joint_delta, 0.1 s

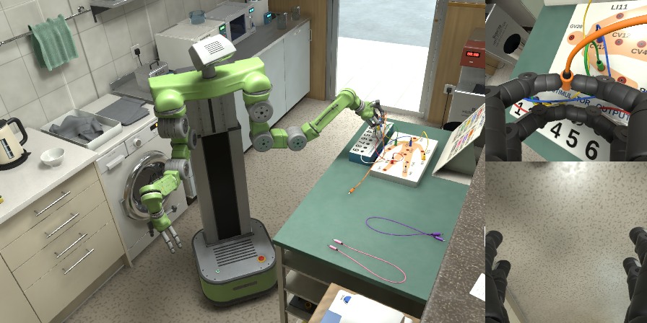R joints 26 -36 94 56 113 157 58, 396 -341 818, -2 3 -100, 87 48 0, 126, tips 18 -74 147, 18 74 147, -18 74 147, -18 -74 147. L joints 86 0 66 66 29 -97 86, 122 811 974, 4 76 -64, 81 -41 -43, 6, tips 18 11 131, 18 -11 130, -18 -5 132, -18 6 132. Torso joints 584. Base. Camera 1775 -271 2111, -80 17 -57, 27 96 -9

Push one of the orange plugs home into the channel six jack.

Rt500500500i500500500m500500500r500500500 L524479510485553491561494t500495497i502507496m500511493r500490494 B500500500
